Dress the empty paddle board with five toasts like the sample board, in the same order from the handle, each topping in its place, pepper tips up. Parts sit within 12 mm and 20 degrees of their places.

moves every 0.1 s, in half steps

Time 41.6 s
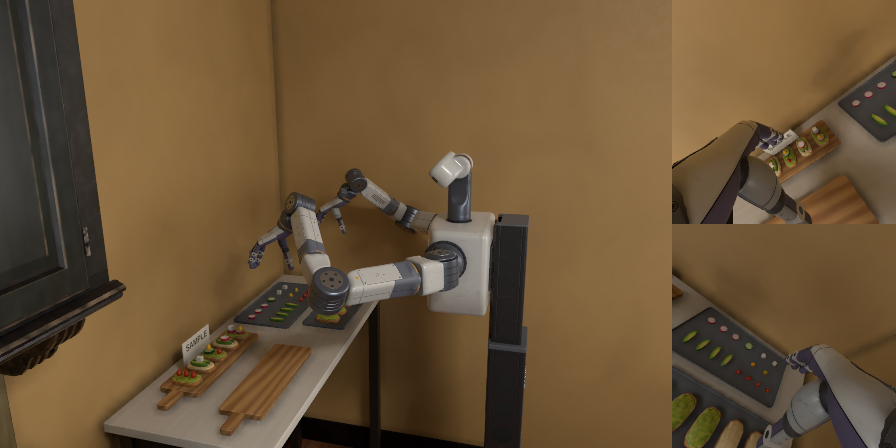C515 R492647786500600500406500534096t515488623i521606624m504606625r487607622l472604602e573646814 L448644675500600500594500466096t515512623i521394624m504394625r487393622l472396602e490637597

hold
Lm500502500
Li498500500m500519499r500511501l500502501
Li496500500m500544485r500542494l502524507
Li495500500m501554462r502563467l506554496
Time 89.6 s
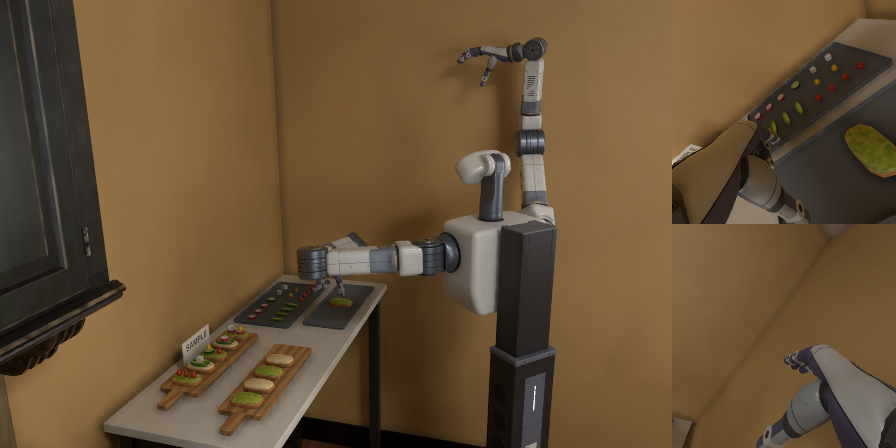C515 R621503775441573535440431541096t515488623i521606624m504606625r487607622l472604602e670566758 L490696748499600499594501467067t515509624i515398625m506457574r490460566l479461559e479639661

L550528618500502500500
L546536611
L538538592
L529534569
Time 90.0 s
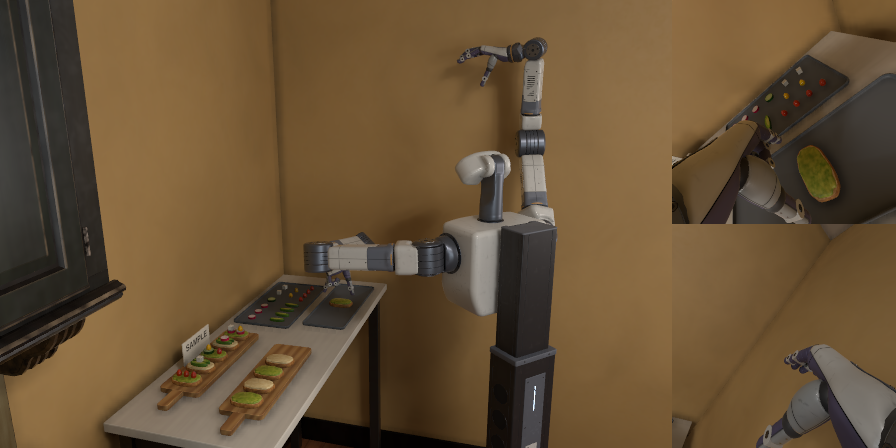C515 R621503775441573535440431541096t515488623i521606624m504606625r487607622l472604602e670566757 L499703769499600499594500466067t515509624i515398625m506457574r490460566l479461559e483642686

L517520539502502500500
hold
L500500500
hold
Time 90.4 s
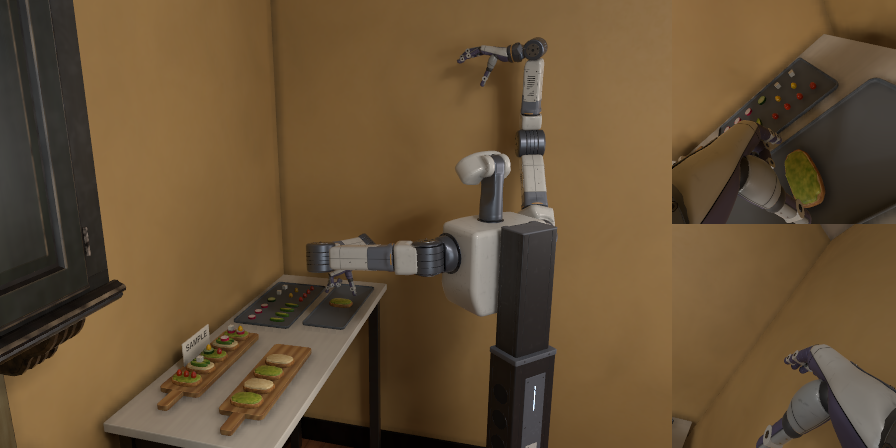C515 R621503775441572535440431541096t515488623i521606624m504606625r487607622l472604602e670566757 L500705772499600500594500465067t515509624i515398625m506457574r490460566l479461559e485644691

hold
L500518500t500503499i500497499
L500536498500498500500
L500546498e503514503
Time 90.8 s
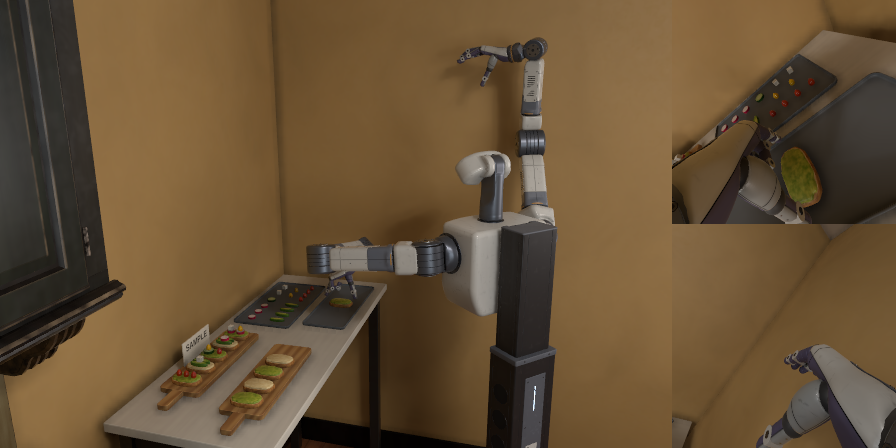C515 R621503775441572535440431541096t515488623i521606624m504606625r487607622l472604602e670566757 L500709772499600500594500466071t515512623i515395624m506457574r490460566l479461559e485645691

L500542498e502512502
L500534500502500498500e502510502
L500526500t500490502i500505502
L500514500t500483502i500511502
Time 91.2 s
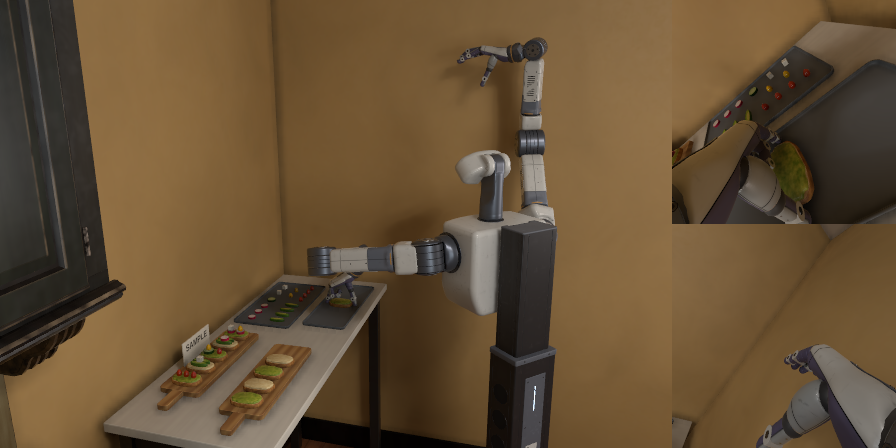C515 R621503775441572535440431541096t515488623i521606624m504606625r487607622l472604602e670566758 L500716772501600500594499466064t515507624i515398625m506457574r490460566l479461559e485648692

Lt500486501i500511501
Lt500499500i500504501
Lt500500501m500500498r500499499l500500499
Lt500498501i500503502m500500497r500499498l500500498
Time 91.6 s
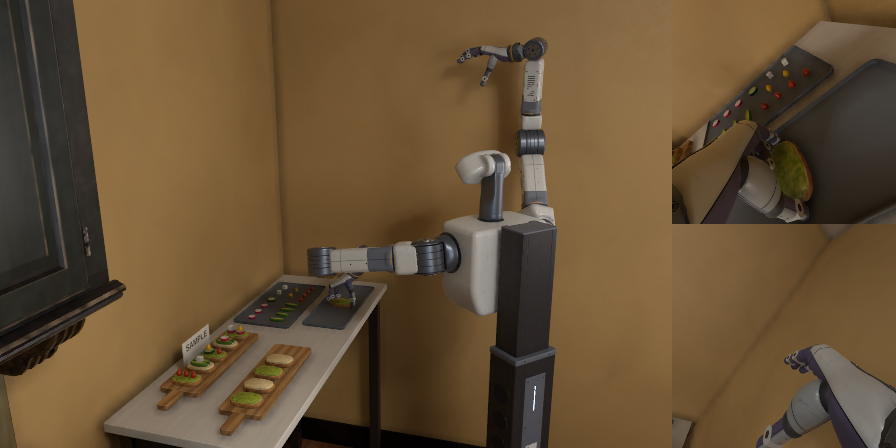C515 R621503775441572535440431541096t515488623i521606624m504606625r487607622l472604602e670566758 L501716772500600500594500466059t515503625i515402626m506457573r490460565l479461559e485648692

L500500500t500494500i500505500m500500497r500500497
L500494500m500500497r500500497l500499498
L500484500
L500470500
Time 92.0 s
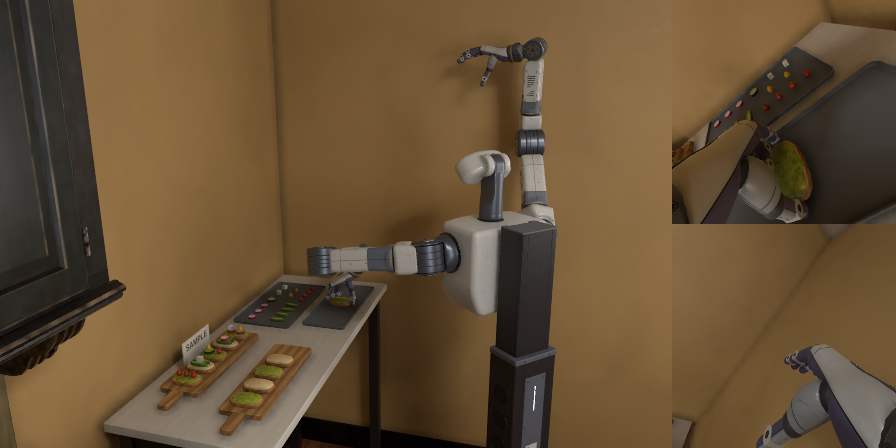C515 R621503775441573535440431541096t515488623i521606624m504606625r487607622l472604602e670566758 L501714772501600500594500466056t515501624i515403625m506456570r490459562l479460556e485647692

L498454498
L494432489
L487416470
L471424432e476460425
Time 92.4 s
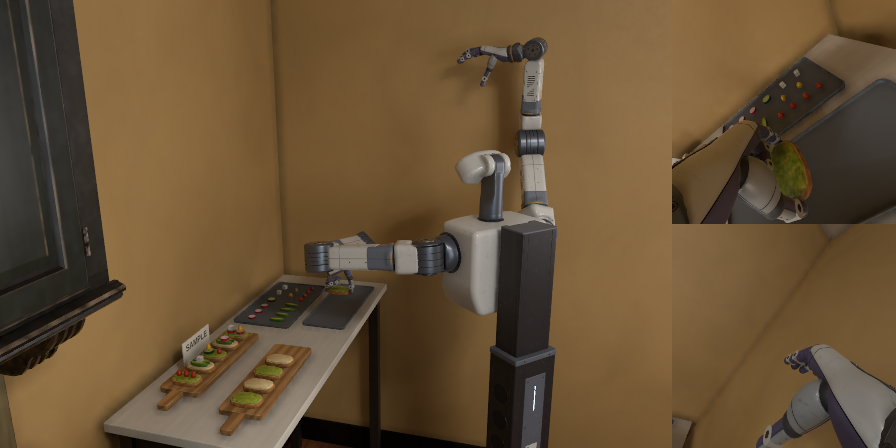C515 R621503775441572535440431541096t515488623i521606624m504606625r487607622l472604602e670566758 L499702769500600500594500466056t515501624i515403625m506457570r490459562l479460556e483643688

L456448397500498500500
L447476374
L443492367
L443500367t500495501i501505501l500500499
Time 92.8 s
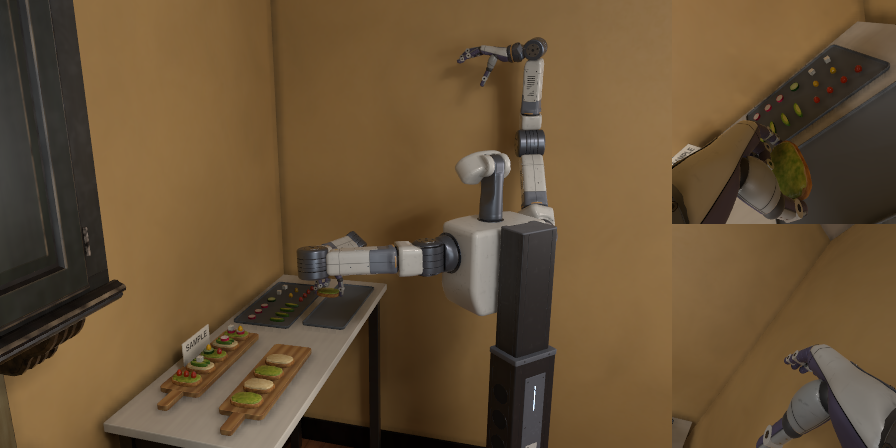C515 R621503775441572535440431541096t515488623i521606624m504606625r487607622l472604602e670566758 L488695743500600501594500467055t515500624i515404625m506457569r490459562l479460556e479639662

L443500367498498500500
L445500366
L445500366
L443500365
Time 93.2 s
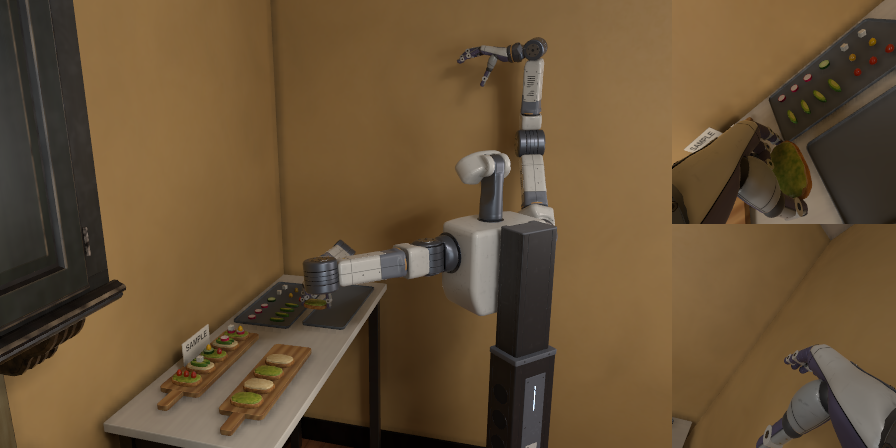C515 R621503775441572535440431541096t515488623i521606624m504606625r487607622l472604602e670566758 L478695720500600500595500467054t515500625i516404625m506457569r490459562l478460556e485638630

L443500365500498500500e580490354
L443504365e590494364
L443508367500498500500e596494386
L444518369e597490400
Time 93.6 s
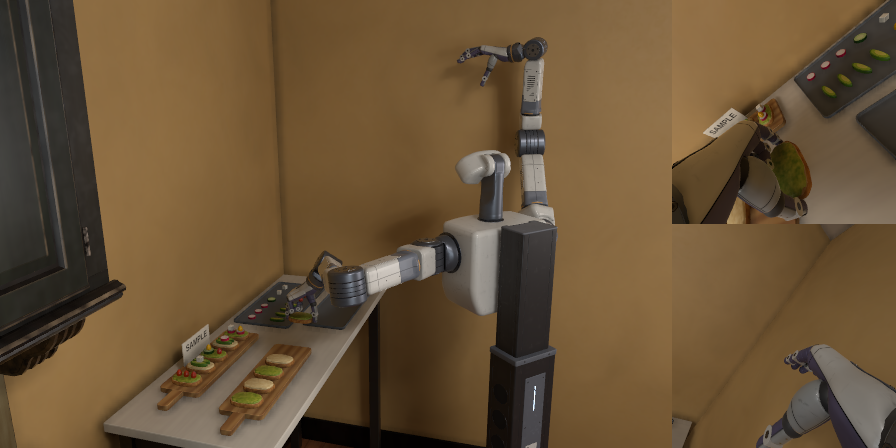C515 R621503775441572535440431541096t515488623i521606624m504606625r487607622l472604602e670566758 L465696690500600500595500468053t515499625i516405626m506457569r490459562l478460555e503636603

L447528376500498500500e586486424
L455534395e568490447
L465532420
L480522453
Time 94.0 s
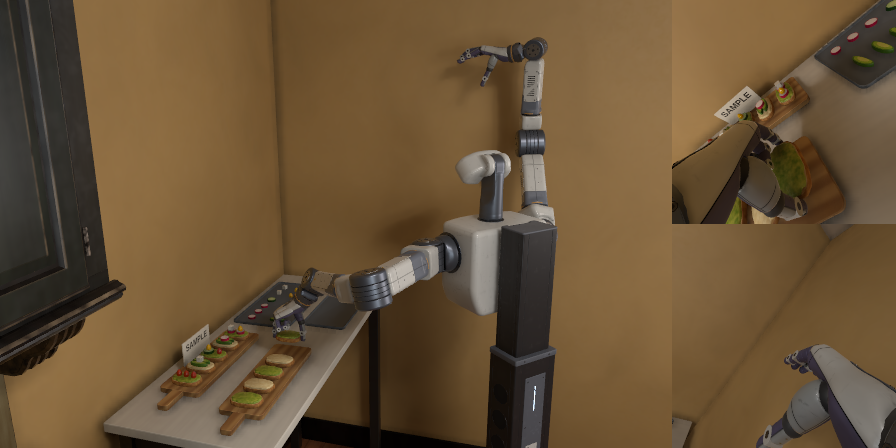C515 R621503775441572535440431541096t515488623i521606624m504606625r487607622l472604602e670566758 L457703670500600500595500469053t515499625i516405626m506457570r490459562l478460555e517634591

hold
hold
L500500502
hold
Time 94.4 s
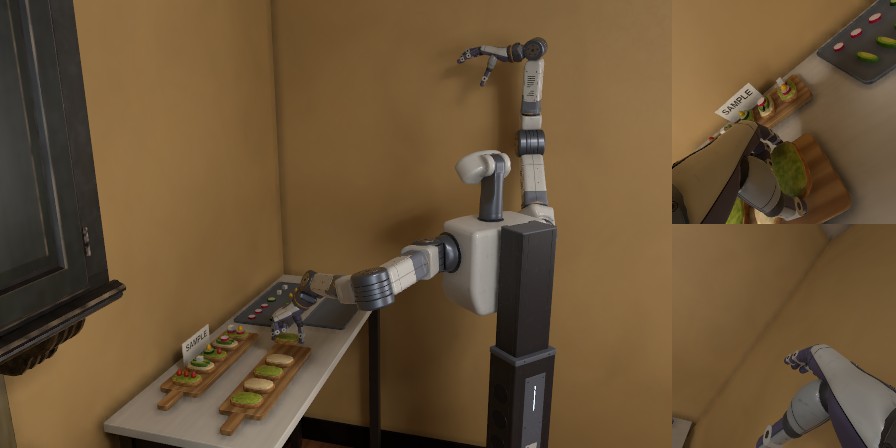C515 R621503775441572535440431541096t515488623i521606624m504606625r487607622l472604602e670566758 L456703669500600500595500469053t515499625i516405626m506457569r490459562l478460555e518633590

L500508502
L500522502
L498530502t501497500i499504500
L498534502498498500500
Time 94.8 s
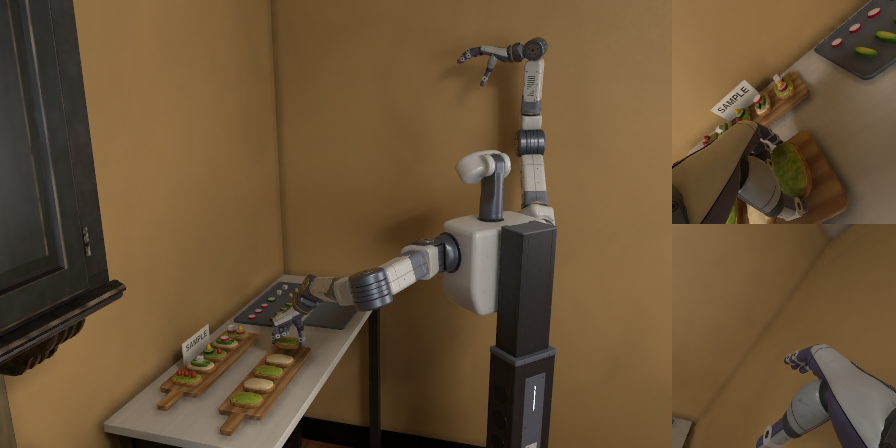C515 R621503775441572535440431541096t515488623i521606624m504606625r487607622l472604602e670566758 L456707670500600500595500469053t515499625i515406625m506457569r490459562l478460555e517634591

L500530500
L500524500
L500514500t500498500i500501500
L500506500t499500500i501500500
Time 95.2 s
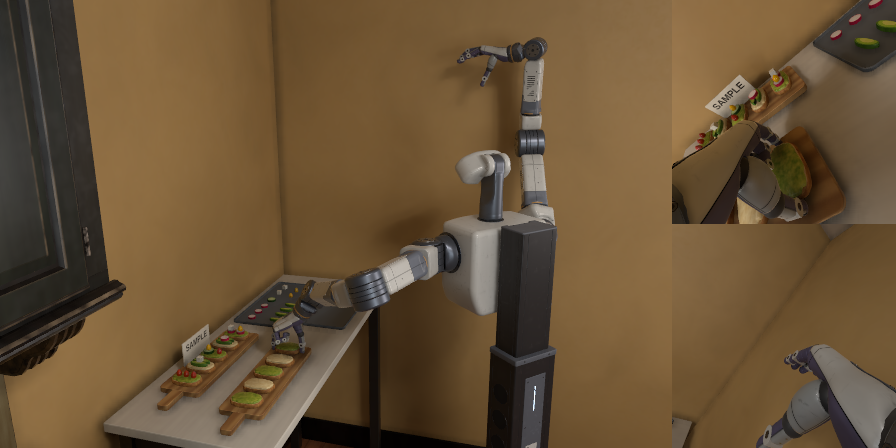C515 R621503775441572535440431541096t515488623i521606624m504606625r487607622l472604602e670566758 L456712670500600499595500470053t516499625i515405625m506457570r490459562l478460555e515635592

Lt500502500i500498500
Lt500505500i500496500
Lt500508500i500492500m500500501r500500501l500500501
Lm500500503r500500502l500500502
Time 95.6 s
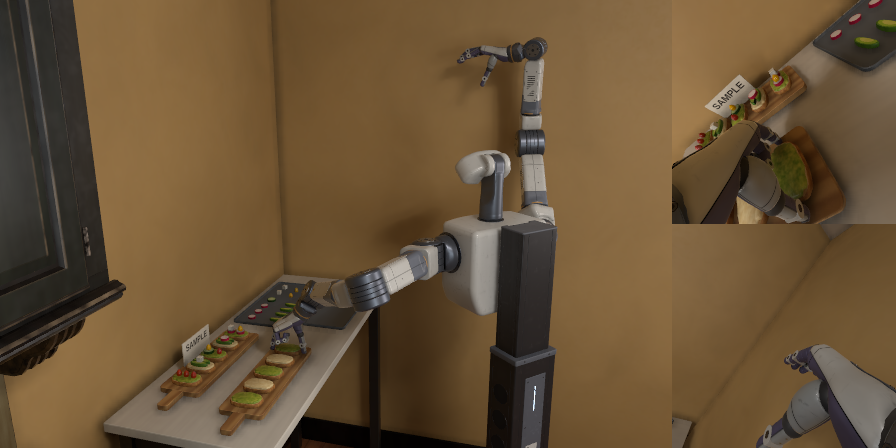C515 R621503775441572535440431541096t515488623i521606624m504606625r487607622l472604602e670566758 L456712670500600499595500470064t515507625i515398625m506457570r490459562l478460556e515635592

Li500497500m500500504l501501503
Lr500500502
Lt500501500r500500502
Lm500500501r500500502l500500501
L500496500
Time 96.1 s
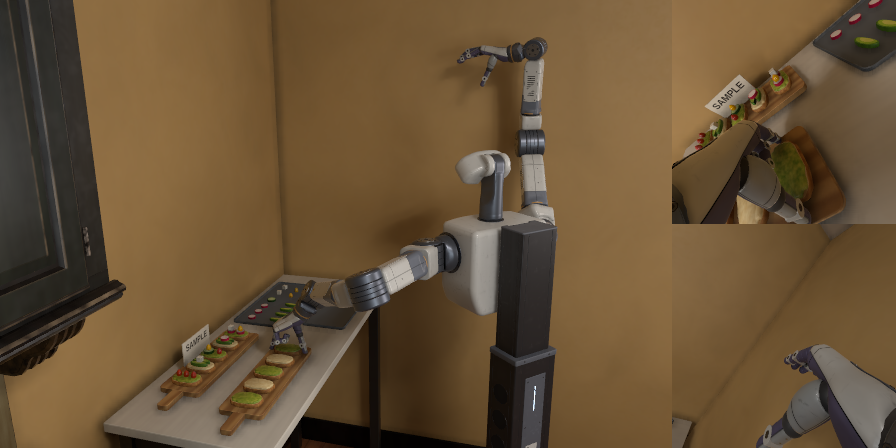C515 R621503775441572535440431541096t515488623i521606624m504606625r487607622l472604602e670566758 L456712670500600499595500470067t515509624i515397625m506457574r490460565l479461559e515635592

L500490500
L500478500
L500464500e512500491
L498448511500508500500t500487501i500513501
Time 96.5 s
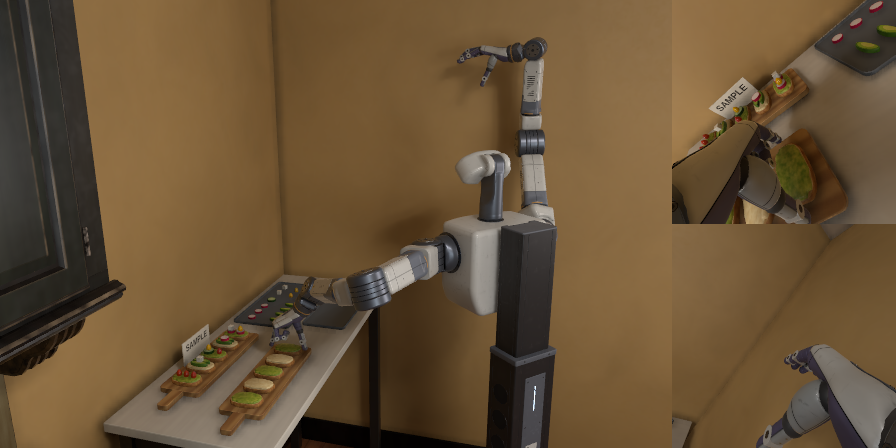C515 R621503775441573535440431541096t515488623i521606624m504606625r487607622l472604602e670566758 L456708670500600499595500470067t515509624i515397625m506457574r490460566l479461559e516634591

L494432528500522500500
L487436556500540500500t499489500i500511500
L479456586502556500500t499493499i500509499
L476480609502566500500t500492499i500510499e434504553
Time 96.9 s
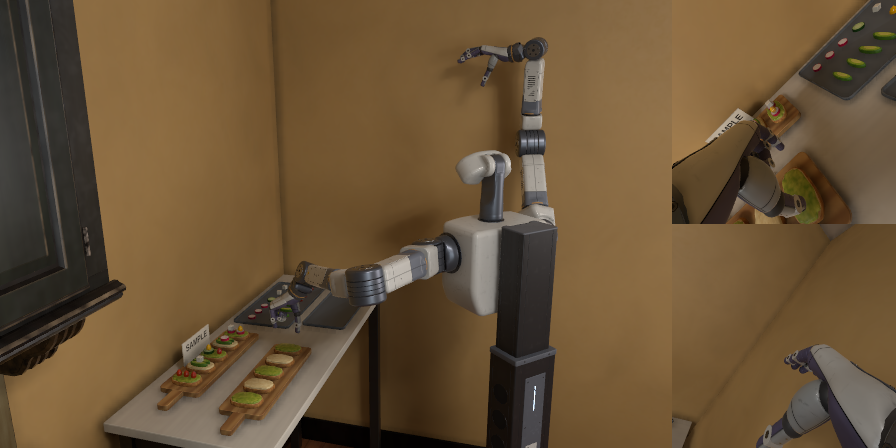C515 R621503775441572536440431541096t515488623i521606624m504606625r487607622l472604602e670566758 L455697677500600499588500452046t515495625i515412626m506457574r490460566l479461559e512632594

L473494616500570500500t500490500i500512500e424514567
L472498618500572500500t500489500i500513500e422516578
L473500616500572502500t500490500i500511500e424518586
L475506616500572502500t500491500i500505500
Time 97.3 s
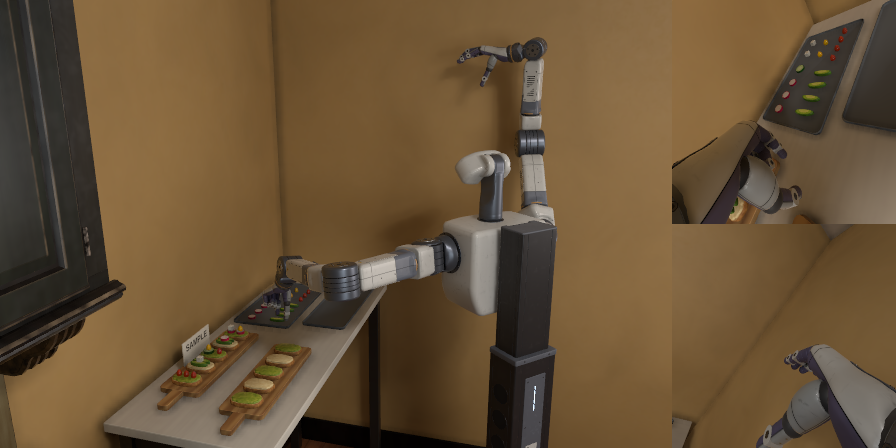C515 R621503775441573535440431541096t515488623i521606624m504606625r487607622l472604602e670566758 L450695700501600499556499417026t515483625i515427625m506457574r490460566l479461559e497635610

L473514616500572500500t500501500
L475526612500570500500t501499500i501504500m500500498r500500498l500500499
L474536610502570500500i500501500m500499500r499500500l500500501
L478538599502566502500t500495499i500503499m500500499r500500499l500500499
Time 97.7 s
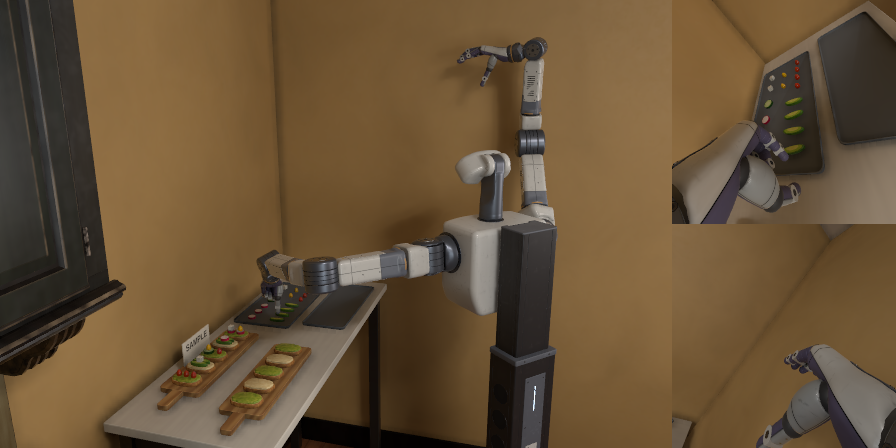C515 R621503775441572535440431541096t515488623i521606624m504606625r487607622l472604602e670566758 L445699723500600499510499400020t515480625i516432625m506457573r490460565l479461559e484638634

L481538586502558502500t500496500i500499500m500500501r500500501l500500501
L488528558500540502500t500497500i500503500m499500500l500500499
L494516528m500500498r500500499l501500498
L497502505i500499500m500500501r500500501l501500500
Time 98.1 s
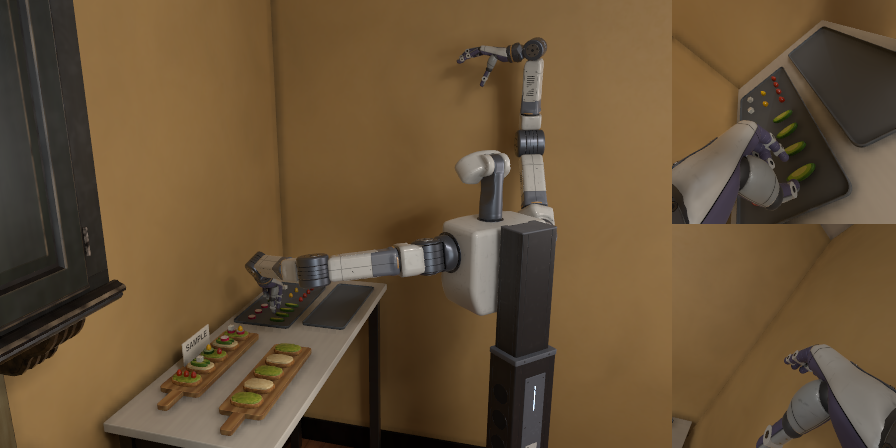C515 R621503775441573535440431541096t515488623i521606624m504606625r487607622l472604602e670566758 L441706739500600499475499403015t515475624i516433625m506456573r490460565l478461559e480642653

hold
L499498496500500500500
Ll500500501
hold
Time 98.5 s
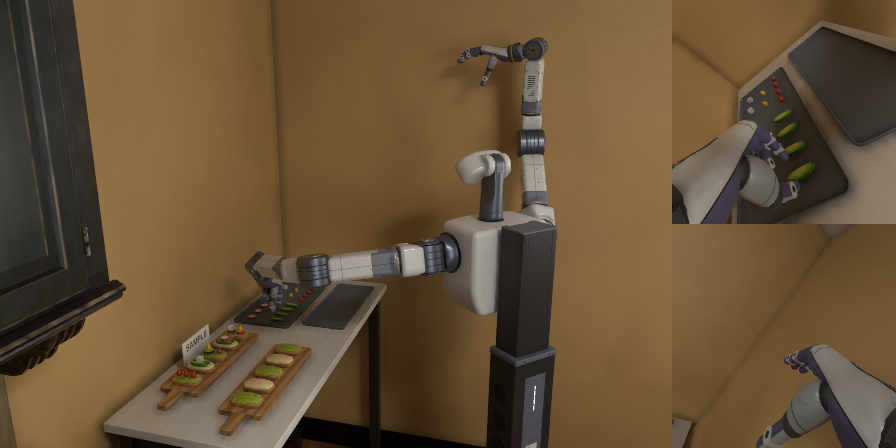C515 R621503775441572535440431541096t515488623i521606624m504606625r487607622l472604602e670566758 L441705738500600499474499403016t515475624i516431625m506457574r490460566l479461559e480642653

L500504502
L500516502502500500500
L500532502
L498540500
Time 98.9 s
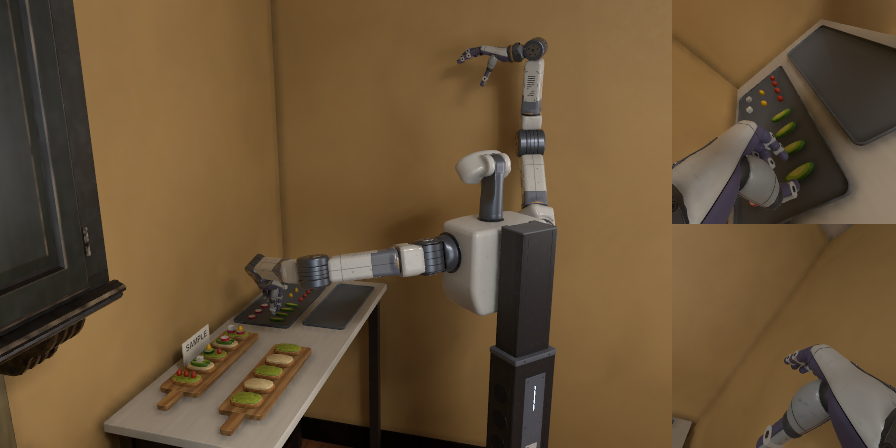C515 R621503775441572535440431541096t515488623i521606624m504606625r487607622l472604602e670566758 L441708739500600500474500403016t515475624i516431625m506457574r490460566l479461560e480643653

L498540500
L500532502
L502524500t500495500i500504500
L500512500
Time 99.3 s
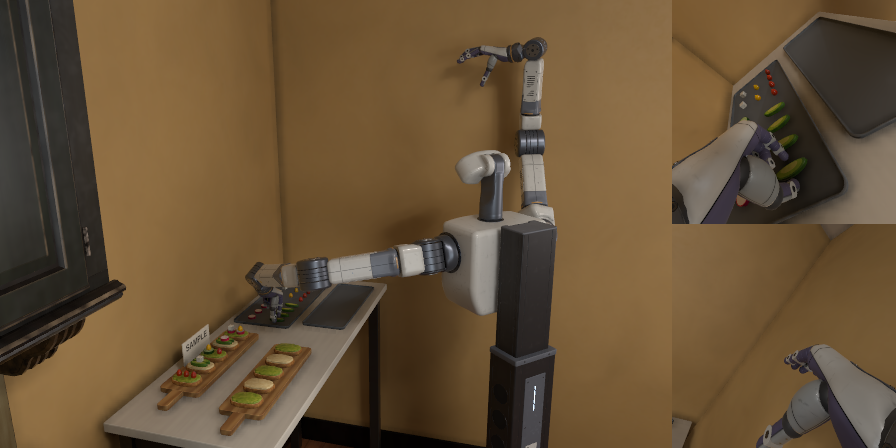C515 R621503775441573535440431541096t515488623i521606624m504606625r487607622l472604602e670566758 L441715739500600500474500403015t515474624i516432625m506457574r490460566l479461560e480645655

Lt500495500
L500504500t500495500i500504500
Lt500495500i500504500
Lt500495500i500504500
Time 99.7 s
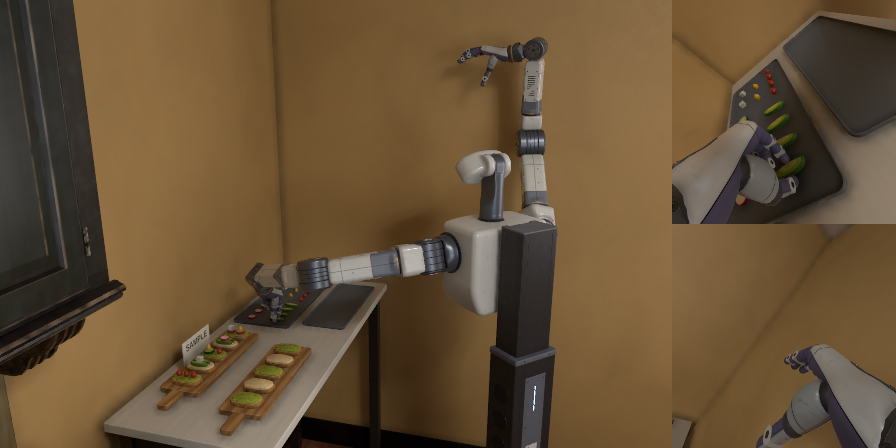C515 R621503775441572535440431541096t515488623i521606624m504606625r487607622l472604602e670566758 L441715739500600500474500403009t515470625i516436625m506457574r490460566l479461560e480645655

Lt500494499i500504500
Lt499494499i500505500
Lt500496499i500503499m500500499r500500499l500500499
Lt500496499m500500497r500500497l500500498
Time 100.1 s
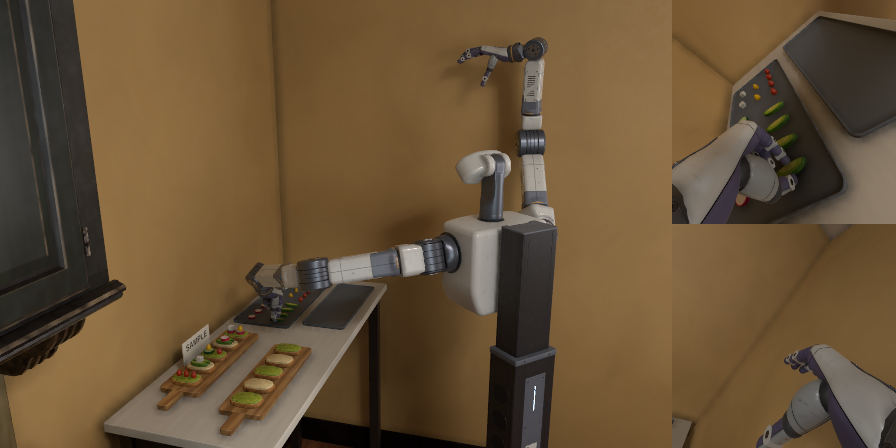C515 R621503775441572535440431541096t515488623i521606624m504606625r487607622l472604602e670566758 L441715739500600500474500403004t515468625i516439626m506457574r490460566l479461560e480646655

hold
Lm500500497r500500497l500499498
Ll500499498
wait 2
L500496500
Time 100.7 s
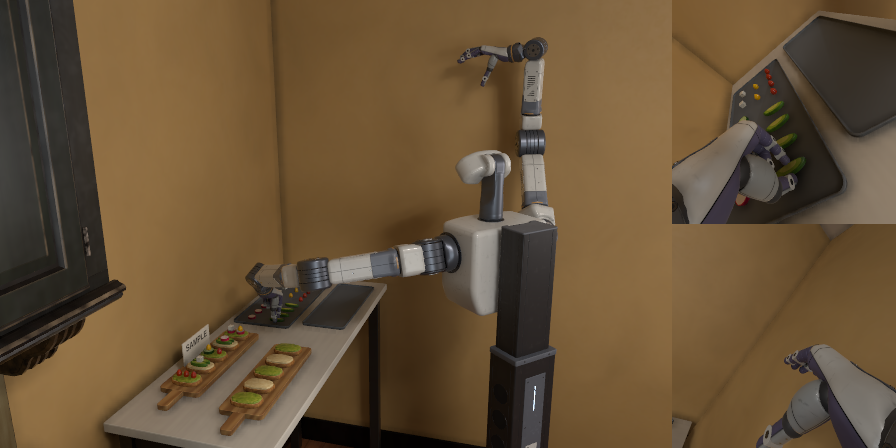C515 R621503775441572535440431541096t515488623i521606624m504606625r487607622l472604602e670566758 L441715739500600500474500403004t515467625i515439625m506456570r490460562l478460556e480646655

L500486500
L500470500
L500456498500498500500e499478488
L500436492500484500500
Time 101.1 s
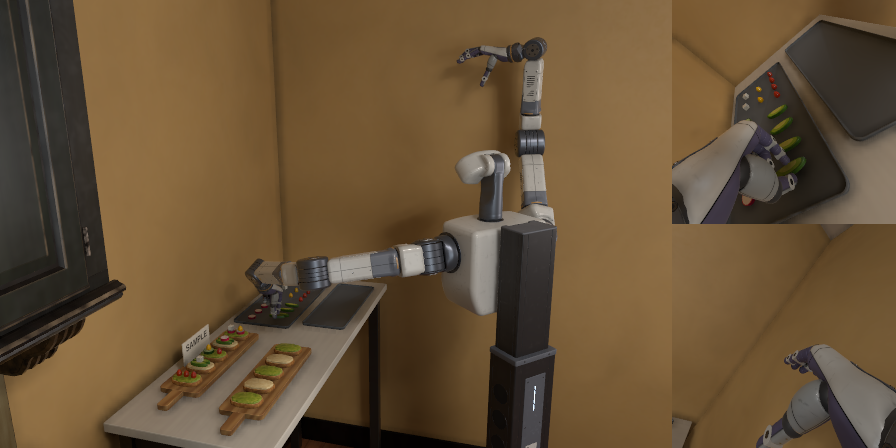C515 R621503775441573535440431541096t515488623i521606624m504606625r487607622l472604602e670566758 L441710739500600500475500403004t515467625i515439625m506456570r490460562l478460556e480643654

L502422479500468500500
L500428451500450500500
L499446427500438500500
L499470406500430500500
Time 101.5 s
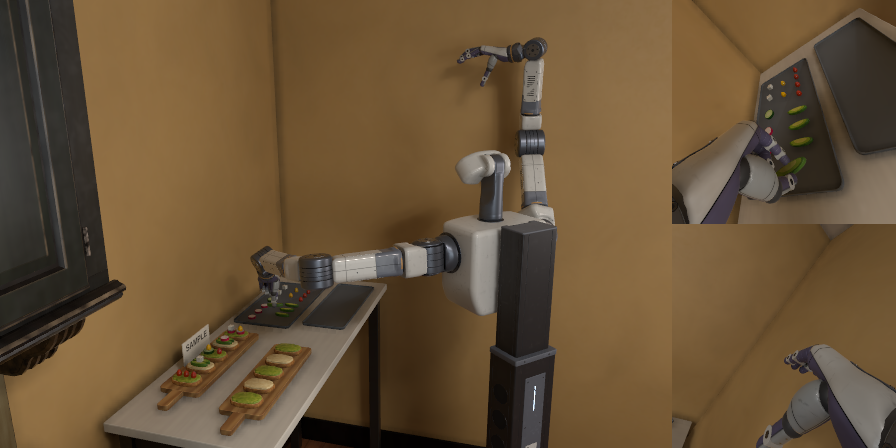C515 R621503775441572535440431541096t515488623i521606624m504606625r487607622l472604602e670566758 L441697730500600500505500400004t515467625i515439625m506456570r490460562l478460556e482638638

L499486400502428500500
L499496400502426498500
L499500400500426498500
L499502400500428500500
